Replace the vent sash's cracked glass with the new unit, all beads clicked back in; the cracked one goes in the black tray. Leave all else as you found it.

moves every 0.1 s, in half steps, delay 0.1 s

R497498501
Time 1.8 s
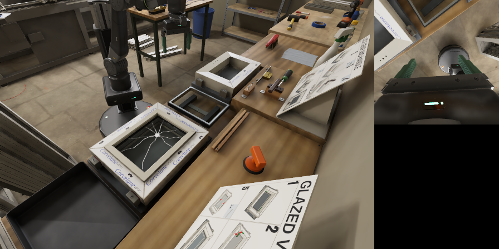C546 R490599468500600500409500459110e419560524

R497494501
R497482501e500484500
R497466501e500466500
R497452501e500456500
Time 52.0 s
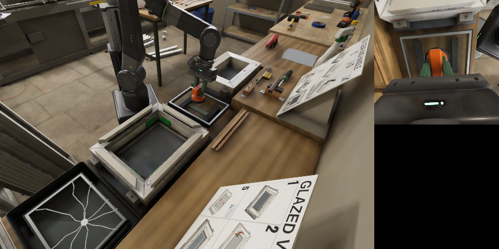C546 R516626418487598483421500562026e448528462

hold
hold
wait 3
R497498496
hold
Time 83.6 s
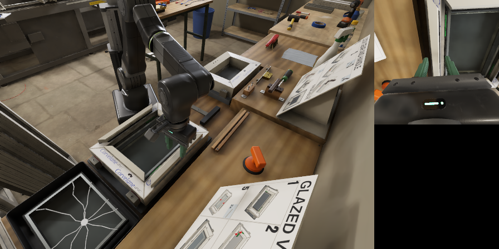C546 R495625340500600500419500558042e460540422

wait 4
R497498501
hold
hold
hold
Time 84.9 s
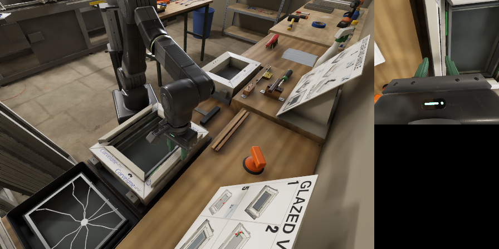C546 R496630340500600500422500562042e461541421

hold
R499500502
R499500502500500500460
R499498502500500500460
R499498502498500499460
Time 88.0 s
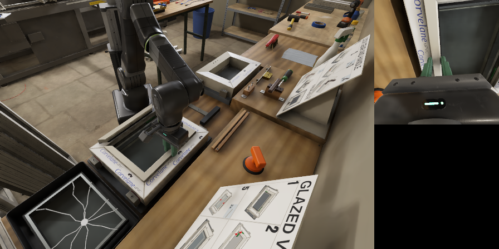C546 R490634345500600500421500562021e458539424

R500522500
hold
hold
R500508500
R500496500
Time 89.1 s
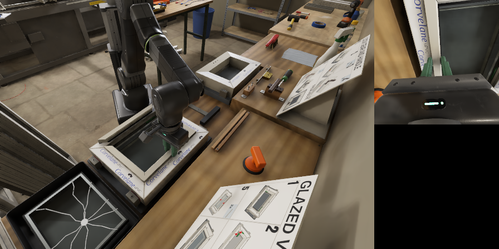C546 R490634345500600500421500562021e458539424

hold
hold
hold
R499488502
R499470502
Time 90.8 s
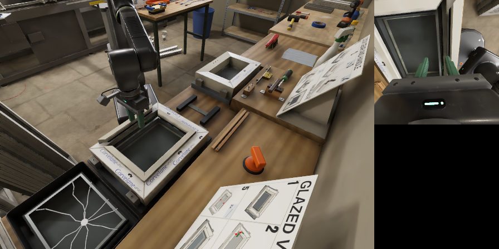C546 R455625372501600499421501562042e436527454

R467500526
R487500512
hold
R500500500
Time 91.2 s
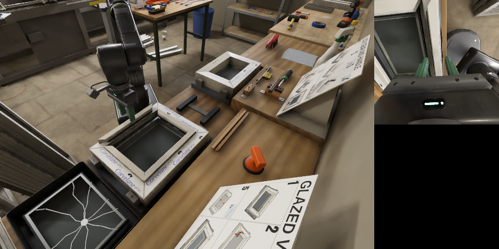C546 R447625379501600499421501562042e432527461

hold
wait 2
R501500498
hold
hold
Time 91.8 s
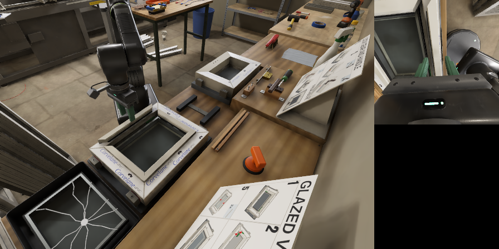C546 R447625379500600500421501562042e433527461

hold
R502514501
R502530501
R500532500
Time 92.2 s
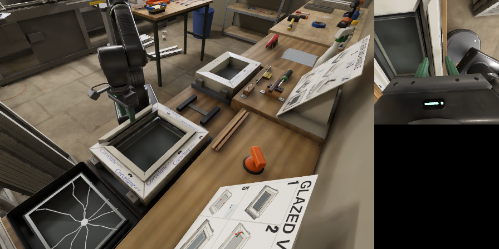C546 R448627378500600500421501562042e433527460

R499524502
R499512502
hold
hold
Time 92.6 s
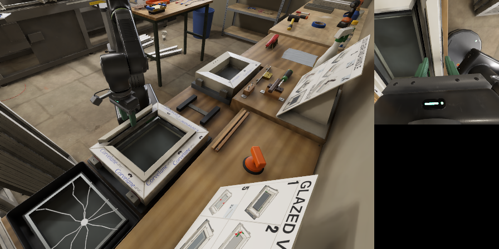C546 R447631378500600500421500562042e434527458

R500500500500500500460
R500500500500500500460
R500500500500500500460
R501500503500500500472
hold
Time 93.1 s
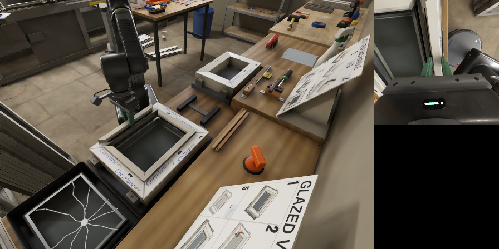C546 R447632378500600500421500562022e434527458

hold
R500500500
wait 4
R503494499
R507490495
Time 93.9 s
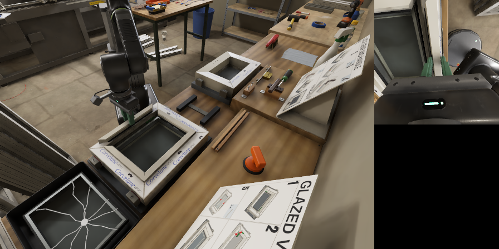C546 R448631378500600500421500562021e434527458

R518492487
R531496480
R531500480
R523502485
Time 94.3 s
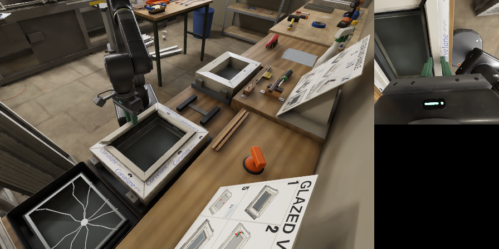C546 R452630375500600500421500562021e435527455

R513504493504500497500
R505506498505502496500
R501504498
R500502496
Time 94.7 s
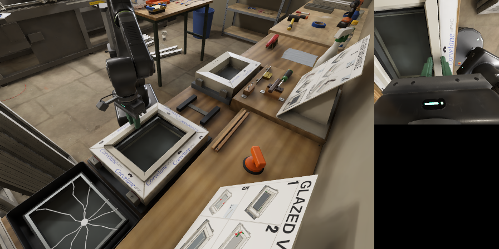C546 R454631374501600502421500561021e437528452

R500504496497502501500
R500508496495500502500
R498508499495500502500
R499508502
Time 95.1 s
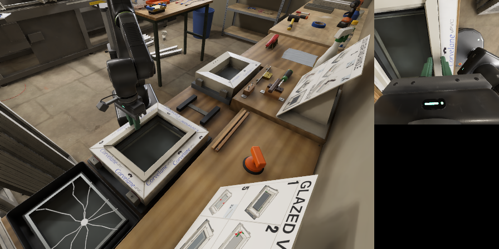C546 R454632373500600500422500562021e437528451

R498514504
R498518504
R499518502
R499522502
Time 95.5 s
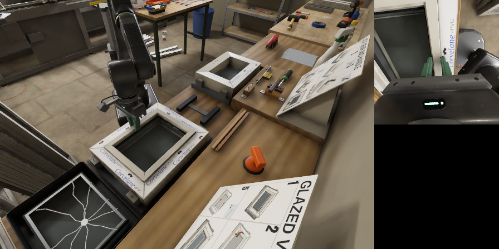C546 R454634373500600499422501562021e437528451

R499522502
R499522502502500501500
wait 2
R499508502
R499498502
R499494502
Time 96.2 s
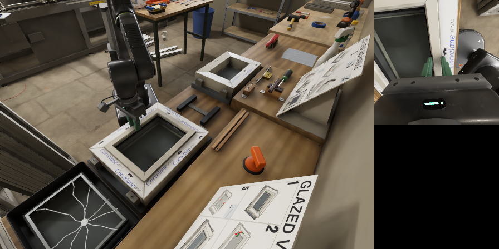C546 R454634373500600499421501562021e437528451

hold
hold
R499494502502500501521
hold
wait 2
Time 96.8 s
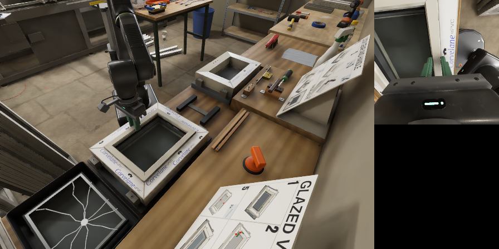C546 R454634373500600500421500562021e437528451

hold
hold
hold
R500486500
R500466500500500500540
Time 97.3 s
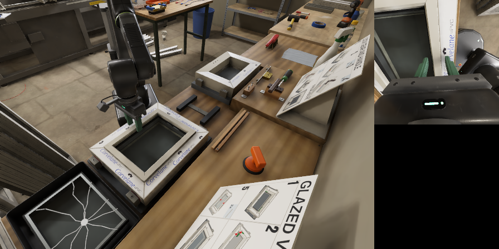C546 R454633373500600500421500562042e437528451

R499440502500500500540
R499420502500500500540
R501410503500500500540
R501412503500500500540
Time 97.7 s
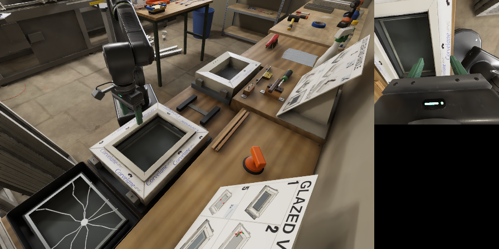C546 R454619373500600500421500562079e435527456

R500432500500500500528
R500454500
R500478500
hold
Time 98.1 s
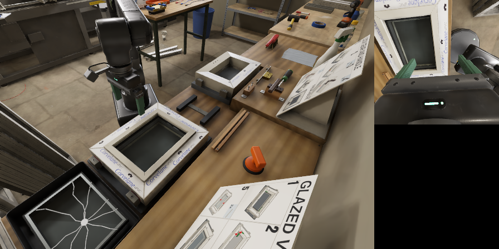C546 R454606374500600500421500562110e433527461

hold
hold
hold
hold
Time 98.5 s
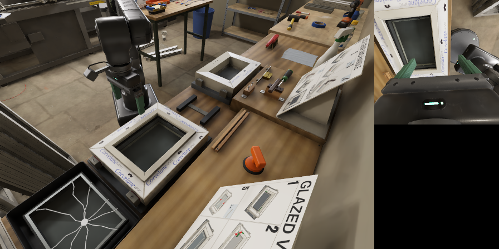C546 R454606374500600500421500562110e433527461

hold
hold
hold
hold
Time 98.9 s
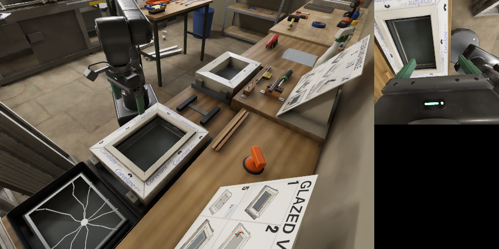C546 R454606374500600500421500562110e433527461

done
